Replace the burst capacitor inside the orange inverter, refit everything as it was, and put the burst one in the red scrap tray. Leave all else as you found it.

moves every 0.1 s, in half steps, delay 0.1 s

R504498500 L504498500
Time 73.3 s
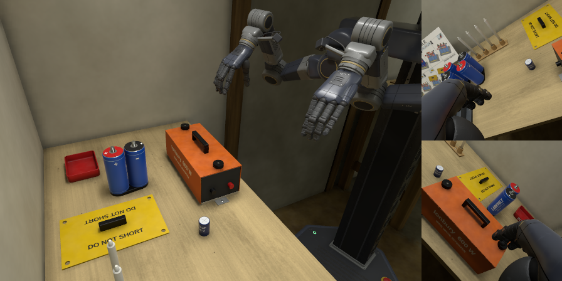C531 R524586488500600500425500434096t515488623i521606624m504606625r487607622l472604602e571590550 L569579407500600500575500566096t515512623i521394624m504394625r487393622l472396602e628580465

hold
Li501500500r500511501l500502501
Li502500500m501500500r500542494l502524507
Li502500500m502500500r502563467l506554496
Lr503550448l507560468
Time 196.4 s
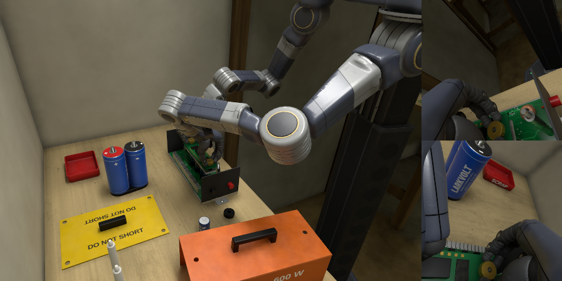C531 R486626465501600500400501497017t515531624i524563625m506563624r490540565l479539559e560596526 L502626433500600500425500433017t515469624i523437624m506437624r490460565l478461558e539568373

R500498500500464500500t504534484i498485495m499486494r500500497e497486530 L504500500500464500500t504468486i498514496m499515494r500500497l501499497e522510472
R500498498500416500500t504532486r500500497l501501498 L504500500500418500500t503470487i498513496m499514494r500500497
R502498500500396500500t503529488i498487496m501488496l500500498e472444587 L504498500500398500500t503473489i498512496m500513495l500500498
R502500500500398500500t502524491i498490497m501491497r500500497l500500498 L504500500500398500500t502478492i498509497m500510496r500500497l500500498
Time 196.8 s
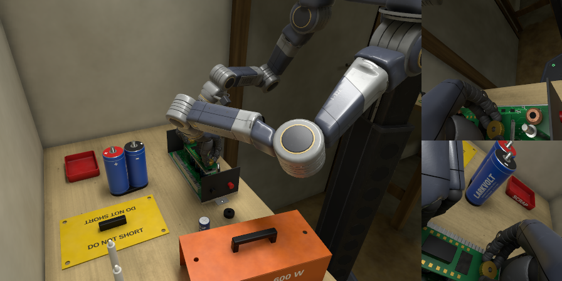C531 R486626465501600501414501449015t515532624i524563625m505563624r490540560l479540555e557589538 L502626433500600499466499406016t515468624i524438625m505437624r490460561l479460555e550574363

R502500500500400500500t501516495i499493498m501494498l500500498 L502500500500400502500t502486496i499505499m501507498l500499498e585548464
R502500500498402498500t500511497i500496499m500496499r500501497l500501498 L502500500500400502500t502490497i499502499m501504498r500499497l500499498
R502502500498404498500t500507498i500497499m500498499l500501498 L502500500500402502500t501493498i499501499m501503499l500499498
R502500498498402498500t500505499i499498500 L502500500500402500500t501495499i499501500m500502499
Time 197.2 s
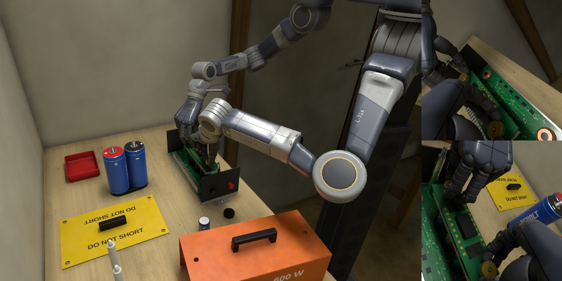C531 R486626466500600502471502404017t515531624i524563625m506563625r490541557l479540552e544574547 L502626433500600499539499408018t515469624i524436625m506436625r490459557l478459552e568585359

R502500498498398498500r499502499l500501499 L502500500502400500500t501492498i499503500m500505499r500498499
R502500498500396498500t500510497i499496499m500497499 L500500500500396502500t502484495i499507498m499509497
R504500498500396498500t500513496i499495498m500496499 L500500500498394500500t503478493i499510497m499511496
R504500498500392498500m500495499 L502500498500392500500t502481494i499507498m499509497e513532573
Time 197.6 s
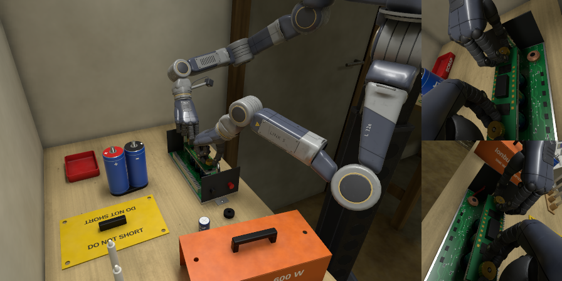C531 R486626466500600501546501411018t516531624i523563625m506563624r490543556l478541551e528567536 L502626433500600500593500462017t515469624i523438625m506438625r490457557l478459551e581597372

R504500498500386498500t500516495i499494498m500494498 L502500498500388500500i499507498m500508497l500499500
R504500498500382498500t501518494i499493498m500493498e438454395 L502500498498384500500t502484495i499506498m500507497r499499499
R504500498500382498500r500501499 L502500496498382500500t502487496i499505499m500506498
R504500498502404500500 L502498498498404502500t501488497i499504499
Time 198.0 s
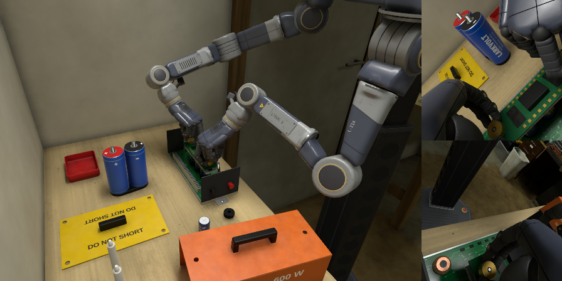C531 R486626465500600500598500478017t516531624i523563625m506563625r490543556l478541551e514558515 L502626433500600501589500546017t516469624i524437625m506438625r490457556l478458551e571597385

R506498499502452500500t500516495i499492498 L502498498498450502500t501489497m500505499
R506498499502486500500 Lt500490497m500504498
Rt499515496i499493498m500494498 Lt500491497i500503499
Rt499513496m500495498 L502500498500500498500t500492498i500502499m500503499
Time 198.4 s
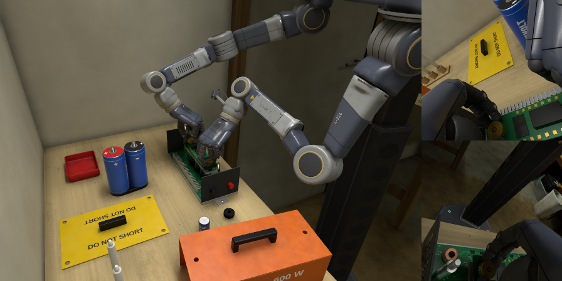C531 R486626465500600500600500500017t516531624i523563625m506563625r490543556l478541551e513556510 L502626433499600500577501564018t515470624i523437625m506437625r490457556l478458551e567596388

Rt498512497i499495499m500496499 Lt500491498
Rt498510497i500496499m500497499 Lt501487496i499504499m500505498
R504500500500502500500t499505498i500498499m500498499 L502498498500502500500t501492498i499503500m500503499
R504500500500506500500t500501500i500500499m500499500 L502500498500506500500t500499500i500501500m500501500
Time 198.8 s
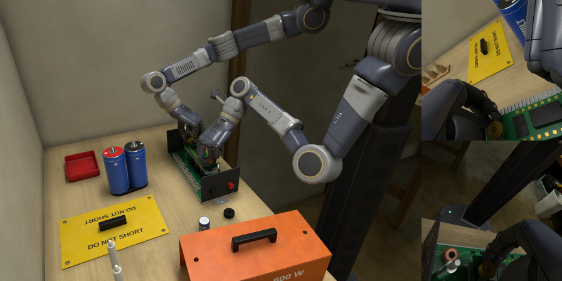C531 R486626465500600500600500499018t516530624i524563625m506563625r490543556l478541551e513556510 L502626433500600500577500564018t516470624i524437625m506437625r490457556l478458551e566596388

R504500500500528500500t501499500i500502500m500501500e504502518 L502500496500528500500t500502500i500499500m500499500e516504476
R504500500500572502500t501498500i500503500m500503500 L502500496500572500500t500503500i500497500m500497500
R504500500502604502500t501498500i500503501m500503500e536532587 L504502498500604500500e577518447
R504498502500614500500 L504498502500614500500
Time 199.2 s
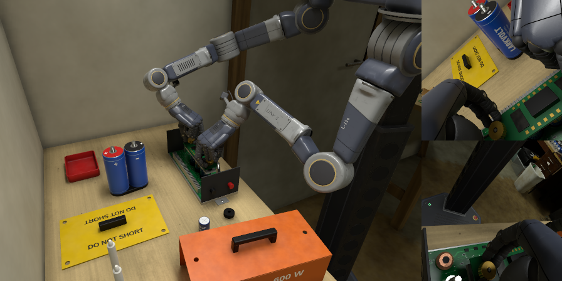C531 R486626465500600501593500463023t516527624i524566625m506565625r490543556l478541551e515558516 L502626433501600499595500532024t516474624i524435625m506435625r490457556l478458551e572597384

R502498502500614500500i499500500e567542596 L502496504502616500500m500498500r500501502l500501501
R502498502500612502500i500499500 L502498502502614500500r500502503l501502503e502476430
R500498500500610502500m500501500r500499502l500499502 L502498500502610502500i500499500r500502503l501501503
R500498498500608502500t499500500i500501500r500500504l500499504e580536559 L502500498502608500500r501503504l500500503
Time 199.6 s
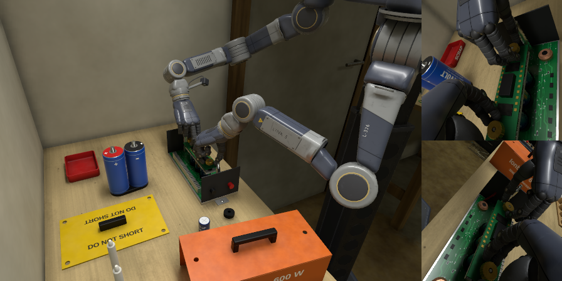C531 R486626466500600502523501403025t516526624i524566625m506566625r490543556l478541552e533569541 L502626433500600499580499440025t516473624i524434625m506433625r490459559l478460554e578594367

R502500498500604502500r500499504l500499503 L502498498502604500500t499501500r501502504l500500503
R504500498498598500500r500497504l501499505 L502496498502600500500r500502503l500500503
R504498500498594500500r500497504l501499504 L500496500502596500500r500500502
R504498500500594500500r500499505l501499504 L500498502502594500500r500499503l501501503
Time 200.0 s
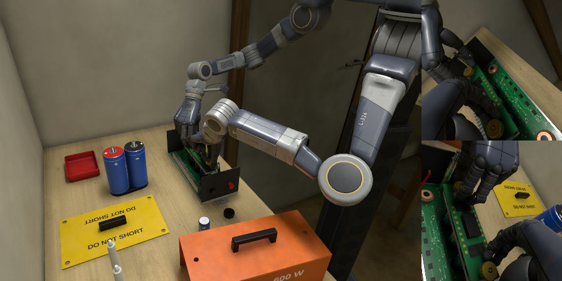C531 R486626465501600501450501414026t516526624i523567625m506567625r490540562l479539557e548577547 L502626433500600499517499401027t515474624i524433625m506433625r490461563l478459557e562581358

R502498498500596502500 L502498502502594500500r500499503
R500498500502598502500r500500502 L502498500500598500500
R500498500502606502500r500500501 L502498500500606500500
R502500502502600500500e506548417 L502498502500598500500
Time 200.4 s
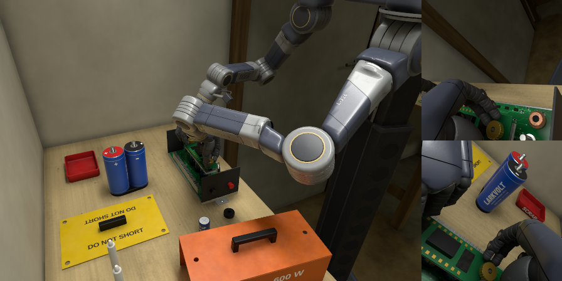C531 R486625465500600500404500471026t516526624i523567625m506567625r490540565l479539559e558591534 L502626433500600499444499417027t515474624i524433625m506433625r490460566l479460559e544571367

R502502504502558500500 L502498502500556500500
R502502502502518500500 L502498500500518500500
hold
R504500500502500500500
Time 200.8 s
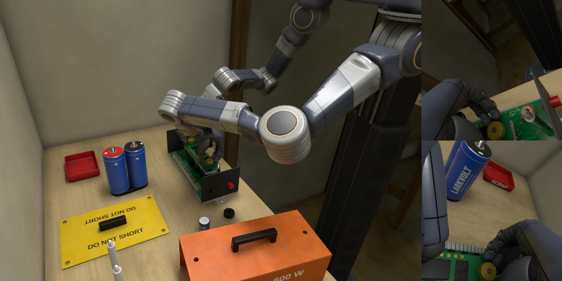C531 R486626465500600500400500497026t516526624i523567625m506567625r490540566l479539559e557594528 L502626433500600500425500434027t515474624i524433625m506433625r490460566l479460560e539567372

hold
Rt499504500i500496500m500496500 Lt500496500i500504500m500504500
Rt500510498i500496499m500496499 Lt501490498i500505499m500504499r500500499l500500499
Rt500501500i500499500m500499500 Lt500499500i500501500m501500500r499500500l500501500
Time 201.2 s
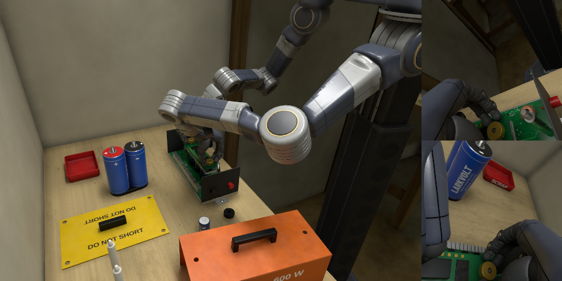C531 R486626465500600501400501497020t515529624i523564625m506565625r490540566l479539559e557594528 L502626433500600500425500434021t515471624i524436625m506436625r490460566l479460559e539567372

Rt501509498i500497499m500496499 Lt501492498i499504499m500504499
Rt502520493i499491497m499490496r500500497l500500498 Lt502478493i498510497m500511496r500499498l500500498
Rt503532487i498485495m499485494l501500497 Lt504465485i498517494m499517493r500500497l501500497
R502500500500486500500t503529488i498487496m499487494r500500497 L502500500500486500500t504465484i498516494m499516493
R502500500500442500500t502527490m500488495r500500497l501501497e498476548 L502500500500442500500t504468486i498515495r500500497l501499497e538524456
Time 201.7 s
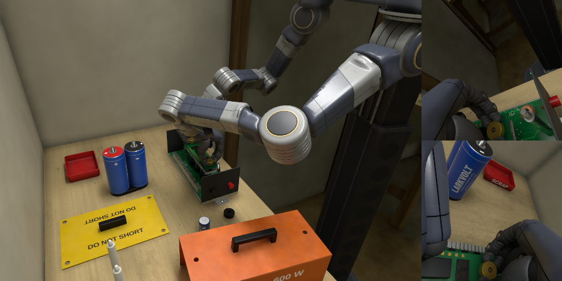C531 R486626465501600501400501497016t516531624i524562624m506563624r490540563l479539558e557594528 L502626433500600500425500433017t515469624i523438625m506437624r490460564l479461558e539567372

R502498502500404500500t502524491i498490497m500489496r500500497 L504500500500404502500t503474490i498512496m500512495r500500497
R502500502500396500500t501521493i499492498m500491497r500500497l500500498 L502500500500396502500t502479492i498510497m500510496l500500498e581548440
R502500500500402498500t500515495i499494498m500494497r500501497l500500498 L502500500502402500500t501485495i499506498m500507497r500499497l500500498
R502500500498406498500t500510497i500496499m501496498l500500498 L502500500502406500500t501490497i499504499m500505498l500500498
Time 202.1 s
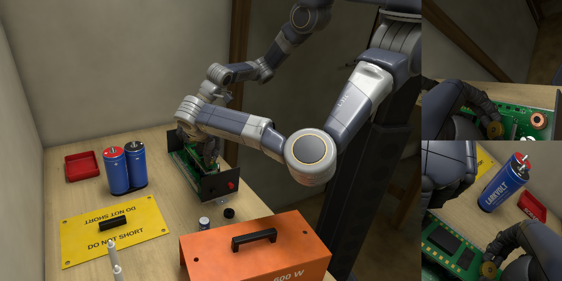C531 R486626465500600502424501435016t516531624i524563625m505563625r490540560l479539554e551580545 L502626433500600499484499401017t515469624i524438625m506437625r490460560l479460554e556577359

R500502500498406498500t499507498i500498499m501497499r500501498l500501498 L502500500500408500500t501493498i499503499m500503499r500499497l500499498
R500500500498406500500t500506498r500501498 L502500500500406500500t501495499i499502500r500499498
R502500500500404500500t500509498i499497499m500495499l500501499 L500500498500404500500t501493498r500499499l500499499
R502500500500400498500t501514496i499494499m500493498r499501499l500501499 L500500498500402500500t502489497i499505498m499506498r500498499l500499499
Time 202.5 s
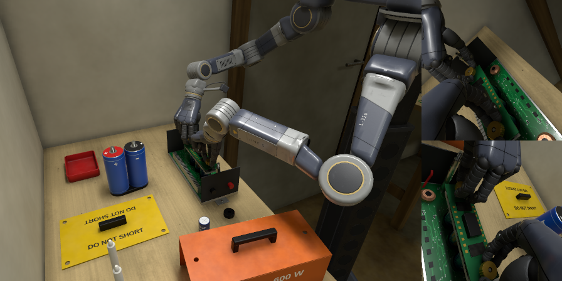C531 R486626466500600501485501401018t515531624i524563625m506564625r490541557l479540552e538569546 L502626433500600500553500415019t515470624i523437625m507436625r490459557l478459552e573588360

R502500500500396498500t502519494i498492498m499491497r499501499 L500500498500396500500t502488497
R502500498500392498500t502517495r499502499l500501499 L500500498498390500500e535546577
R502500498500388498500t501515495i499494498m500492497 L500500498498388500500t502485496i499506499m500507498
R502500498500386498500t501513496m500494497e428456398 L502500496498386500500t502483495i499507498m500507497e465510561
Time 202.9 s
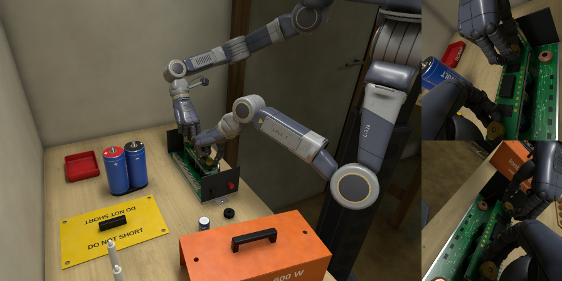C531 R486626466500600501552501414017t515531624i523563625m506563625r490542556l478542551e526565535 L502626434500600501595500468018t515470624i523438625m506437625r490457556l478458551e581597372

R502500498500384500500t501511497i499495499m500495498 L502502496498384500500
R502500498500384500500i499496499 L500502496498384500500t501487496i499507498
R504500498502384500500t500511497e471466402 L502500498498384500500t500488496i499506498m500505498e412470566
R504500500502390500500 L502500498498390500500t500488497
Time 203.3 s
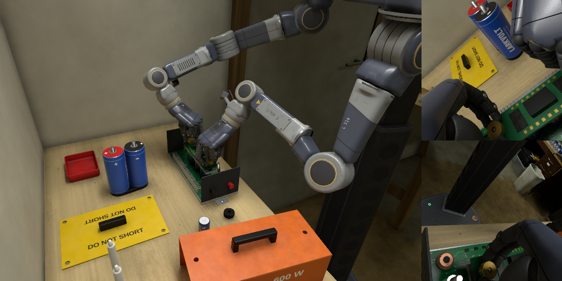C531 R486626466500600500600500495017t516531624i523563625m506563625r489543556l478542551e512554509 L502626433500600501580500560017t516469624i524438625m506438624r490457556l478458551e565595389

R504498500502428500500m500496499 L502500498500428500500
Rt500510497 L504498498500474500500t500486496
Ri500496499 Lt500485496
Rt500509497 Lt500486496
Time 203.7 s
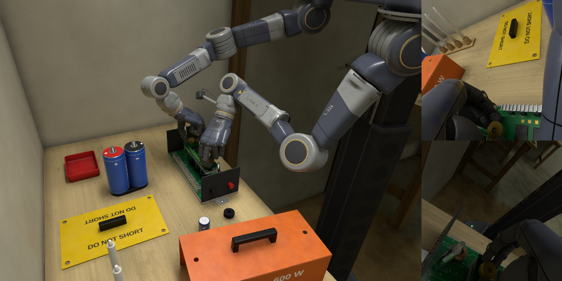C531 R486626466501600500593499537018t515531624i523563625m506564625r489543556l478542551e511553504 L502626433499600500547500588018t516470624i524438625m506438624r490457556l478458551e560592395

Rt500511497 L502498498m500505499
R504490498t500513497i499495499m500495498 L500490500e507506515
R504480498t500514496m500494497 L502480500e523514532
R504476500i499494498 L504476500t500489497i499505499m500505498e528516538
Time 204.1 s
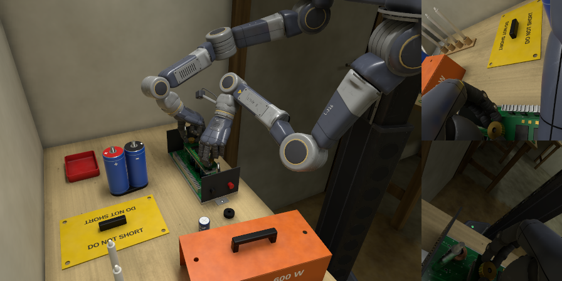C531 R486625465500600501593499537017t515531624i524563625m506563625r489543556l478542551e511552504 L502624433500600500547500588017t515470624i524438625m506437625r490457556l478458551e562594399

R504476500 L504478498e525512534
R504484500 L502486498500500500500e514506521
hold
hold
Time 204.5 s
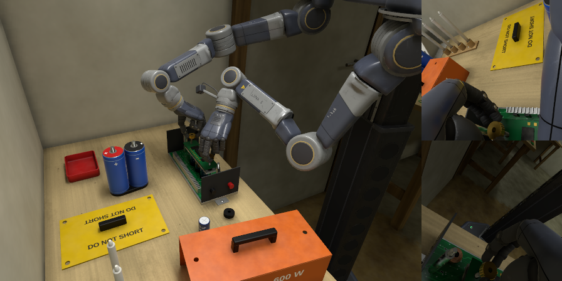C531 R486621465500600501593500537017t514531624i524562625m506564625r489543556l478542551e510551505 L502621433500600500547500588018t515470624i523438625m506437625r490457556l478458551e566596404

R500498500500498500500t502513496m500493498
R502498500
hold
hold
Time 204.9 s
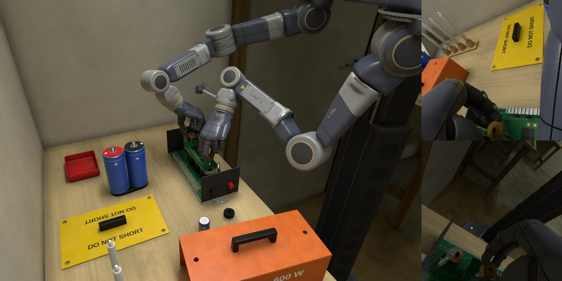C531 R486621465500600501593499537017t514531624i524562625m506564625r489543556l478542551e510551505 L502621433500600500547500588018t515470624i523438625m506437625r490457556l478458551e566596404

hold
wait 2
Rt503513496i498494498
hold
hold
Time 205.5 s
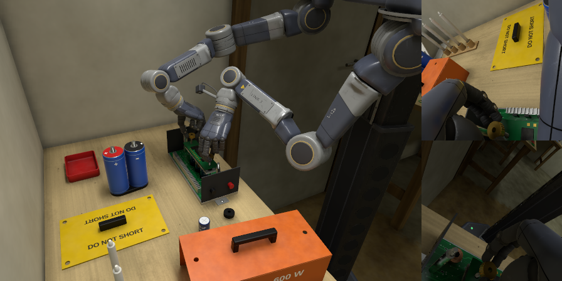C531 R486621465500600501593499537017t515531624i523563625m506564625r489543556l478542551e510551505 L502621433500600500547500588018t515470624i523438625m506437625r490457556l478458551e566596404

R501498486500518500500 L502480500e514504527
R497498470500536500500 L506462497e531506551
R496498458500552502500 L519452490500506500500e543508554
R497498448500564502500 L532450481500510500500e550510542
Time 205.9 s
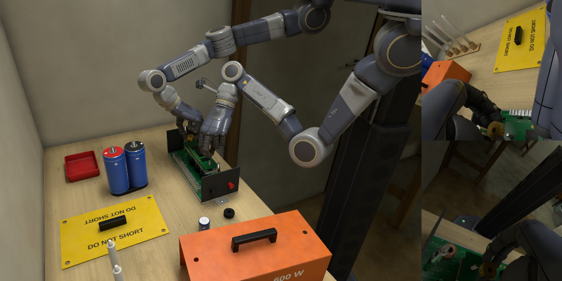C531 R485621460500600501599500514017t516531624i523563625m506564625r489543556l478542551e511552503 L503614433500600501549499587018t515470624i523438625m506437625r490457556l478458551e572597412

R497500444500570500500 L545472468498514500500t500487496i499506498m500506497e555518505
R495500442500572500500 L556500459498516500500
R493498440500572502500e503510510 L560518456500518500500t501487496
R493498442498570502500e504510522 L558526459500518500500
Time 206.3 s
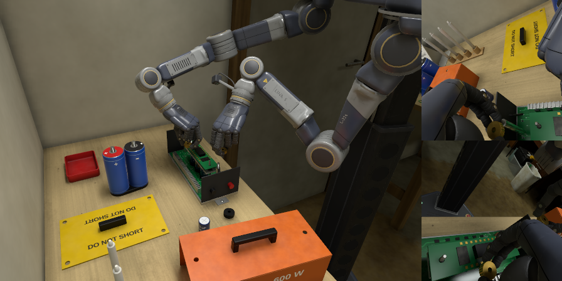C531 R483621447501600501592500460017t516531624i523563625m506564625r489543556l478542551e512554503 L514612425500600500559500581017t515469624i523438625m506437625r490457556l478458551e585602407

R495500444498570502500 L559528462500520500500
R495500446498572502500 L559530464500518500500
R495498446500572502500 L555538465500516500500
R495498444500570502500t500513496i499493498e510514525 L547548470500516500500
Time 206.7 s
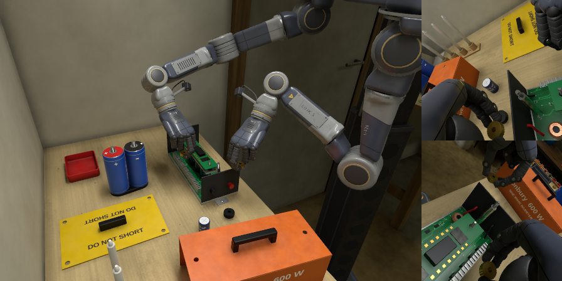C531 R482621436500600501563500423017t516531624i523563625m506564625r489543556l478542551e513558508 L525618417500600500569500573017t515469624i523438625m506437625r490457556l478458551e598604397

R493504442498570502500e508510519 L534558477500512500500
R493512444498570502500 L523564484500506500500
R495536450498566502500 L513568491
R496560458498556502500 L506566497
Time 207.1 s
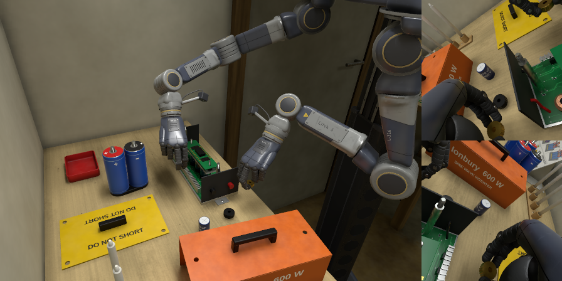C531 R479625423500600501509501400017t515531624i523563625m506564625r489543556l478542551e516562512 L532633412500600500574500567017t515469624i523438625m506437625r490457556l478458551e615601386

R500578474500532502500e514530479 L502556502
R501582492500512502500e514530475 L502544502
R502568500 L502530500
R504548502 L500520500
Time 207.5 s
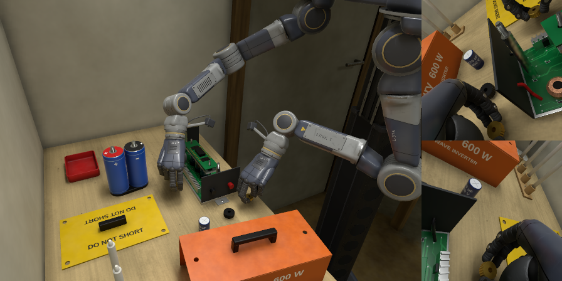C531 R479640419500600501494501400017t515531624i523563625m506564625r489543556l478542551e518567508 L532643413500600500574500567017t515469624i523438625m506437625r490457556l478458551e616600385

R502532502 L502516500
R502522502 L502512502
R502510502 L502506502
hold
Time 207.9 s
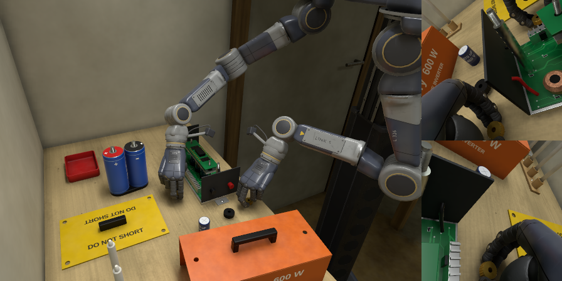C531 R479647419500600500494500400017t515531624i523563625m506564625r489543556l478542551e520571505 L532647413500600500574500567017t515469624i523438625m506437625r490457556l478458551e616600384

L500500500500502500500
hold
L502500500
Rt501509498i499495499m500494498 Lt501490498i499505499m500505499
Rt500503499i500498499m500498499 Lt500497499i500502499m500502499
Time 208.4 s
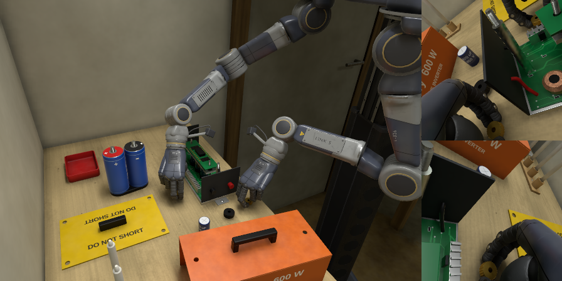C531 R479647419500600500494500400017t515531624i523563625m506564625r489543556l478542551e520571505 L532647413500600500575500567017t515469624i523438625m506437625r490457556l478458551e617600384

Rt500499500i500501500m500501500 Lt500501500i500499500m500499500
Rt500498500i500502500m500502500 Lt500502500i500498500m500498500
Rt500497500i500504500m500503500 Lt500503500i500496500m500497500
Rt500496500i500504500m500504500 Lt500504500i500496500m500496500
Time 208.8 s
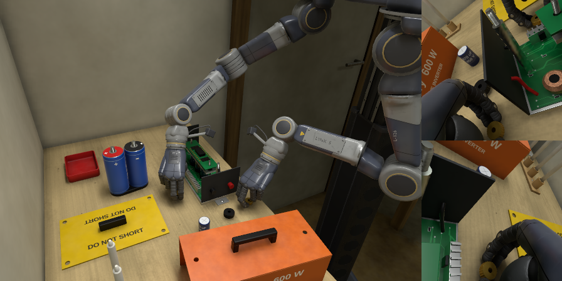C531 R479647419500600500494500400021t514529624i523564625m506565625r489543556l478542551e520571505 L532647413500600500575500567021t515472624i524436625m506435625r490457556l478458551e617600384

Rt500494500i500506500m500505500r500498504l501498504 Lt500505500i500495500m500495500r500501502l500501501
Rt501494500r500499503l500499503 Lt501505500m500497500r500502506l501502505
Rt501495500m500503500r500498506l501498505 Lt501505500r500501505l500501504
Rt501496500i500503500r500499504l500500503 Li500499500
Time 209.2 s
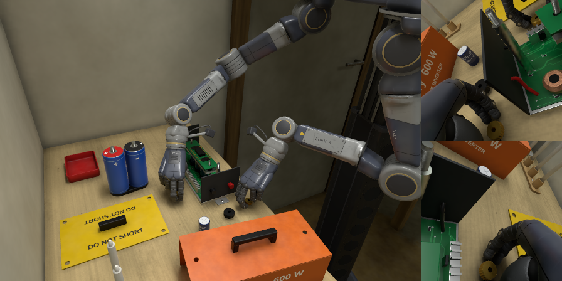C531 R479647419500600500494500400032t515523624i523570625m506570625r490542559l478541554e520571505 L532647413500600500575500567031t515476624i524431625m506430625r490459560l478460554e617600384

R502496500t500500501i500502501r500500504l500500503 L502496500r500500502l500500502
R502478500t500503500i500501500m500499500r500499504l501499503 L502478500t500500501
R502454502500502500500t500510498i500496499m500496499r500499502l501499501 L502456500t500496500i500501500m500501500r500501504l501501503
R507432513500512500500t501514497i500493499m500493498r500500497l501500498e484468542 L502432502t500490498i500504499m500504499r500501501l501500501
